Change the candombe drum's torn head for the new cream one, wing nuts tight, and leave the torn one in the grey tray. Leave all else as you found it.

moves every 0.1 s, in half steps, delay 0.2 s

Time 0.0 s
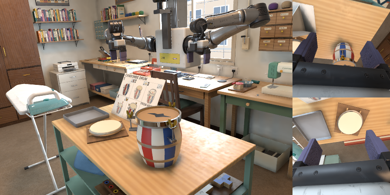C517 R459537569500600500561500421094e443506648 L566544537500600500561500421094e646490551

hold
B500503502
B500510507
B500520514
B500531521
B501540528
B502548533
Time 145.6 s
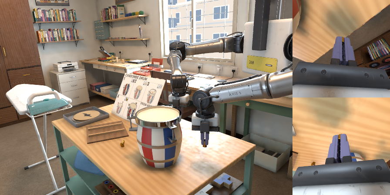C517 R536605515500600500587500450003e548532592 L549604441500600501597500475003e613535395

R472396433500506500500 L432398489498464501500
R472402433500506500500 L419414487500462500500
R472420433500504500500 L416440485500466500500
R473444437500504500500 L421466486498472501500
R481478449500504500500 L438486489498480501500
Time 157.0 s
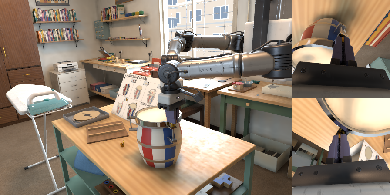C517 R524580486500600499401500517003e551514561 L519580435501600500416501446003e596527410

R499500498502616499500 L499500498502618501500
R499500498502616499540e507482488 L499500498502616499540
R500502500500616500540 L500500500502616499540
R500502500499608498540 L500500500502608499540e498500501
R498500501499570498540 L500500500502570499540
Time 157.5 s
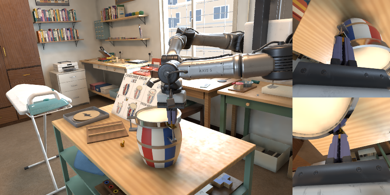C517 R524580486500600500462500592003e552511559 L519580435501600499410501543003e596527410

R500500500502520499534 L500498500502520499534
R500500500502456499500 L500500500502456499500
R502500499500406500500 L500500500500406500500e498496501
R500500500498386501500 L500500500499386498500
R500500500498382501500 L501498502500382500500
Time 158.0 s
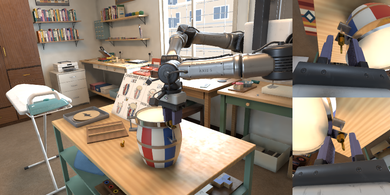C517 R524580486501600500489500599042e552510559 L519580435501600500425500566042e596527410

R498500501500382500500e497510505 L500500500500382500500e499496498
R500500500500384500500 L500500500499384498500
R500500500500384500500 L500500500498382499500
R501502502500382500500 L500502500498382501500e501496498
R500500500498382501500 L500500500500382500500
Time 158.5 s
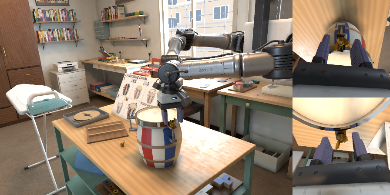C517 R524580486501600500410501544045e552513560 L519580435501600501404501472045e596527410

R499500498498384501460 L500498500500384500460
R499500498500384500460 L500500500500384500460e499496498
R500500500500382500460 L500502500499384498460
R500500500500382500500 L500500500499382498500
R501500502500392500460e499506504 L500500500500390500500
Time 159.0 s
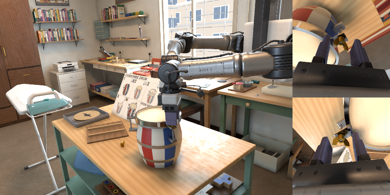C517 R524580486500600500429500430045e551518562 L519580435500600500495500400045e596526410

R500500500500434500467 L500500500498434501462
hold
R500500500500502500500 L500500500500502500500
R500500500500514500500 L500500500502514499500
R500500500500550500500 L500500500500550500500e499496498
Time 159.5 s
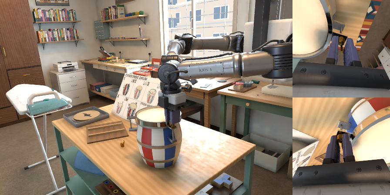C517 R524580486500600500485500401006e551519562 L519580435501600500555499416011e596526410

R500500500500588500500 L500500500500588500500
R500500500500608500500 L500500500502608499500
R500500500500614500500e503482495 L500500500502614499500e501500498
R500500500500616500500 L500500500500616500500
R500500500500616500500 L500500500500616500500
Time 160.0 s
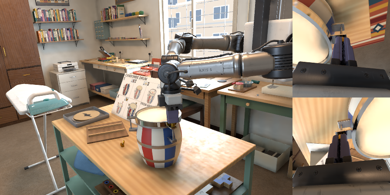C517 R524580486500600500425500434003e551517561 L519580435501600500488500401003e596526410

R500500500500618500500 L500500500502618499500e502500499
R500500500500616500500 L500500500502618499500
R500500500500616500500 L500500500502616501500
R500500500502618499500 L500500500502616501500e501500498
R500500500502616499500 L500500500502616499500
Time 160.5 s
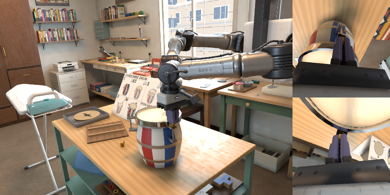C517 R524580486500600500404500528003e551514561 L519580435501600500410501456003e596527410

R500500500500616500540 L500500500502616499540
R501500502499618498540 L500500500504616499540e500502500
R500500500501610498540 L500500500504610499540
R500500500502568499540 L500500500502570499540
R500500500500518500539 L502500499502518499534
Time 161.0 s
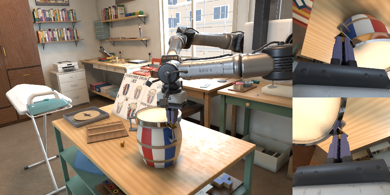C517 R524580486500600499483501599003e552510559 L519580435500600499421501561003e596527410

R501500502500456500500 L502500499500456500500
R500500500500406500500e497510505 L500502500500406500500e498494501
R500500500500386500500 L500502500499386498500
R500500500500384500500 L500498500499384498500
R500500500500382500500e497512505 L500498500500382500500e500498500
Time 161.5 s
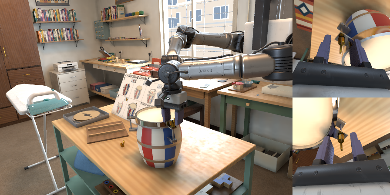C517 R524580486500600500467500594045e552511560 L519581435501600500412500548045e596527410

R500500500500382500500 L500500500498382501500
R500500500500382500500 L500500500498382501500
R500500500500384500500e497512503 L501500502500384500500e498496501
R500500500500384500500 L500500500500384500500
R500500500500384500460 L499500498499382498460
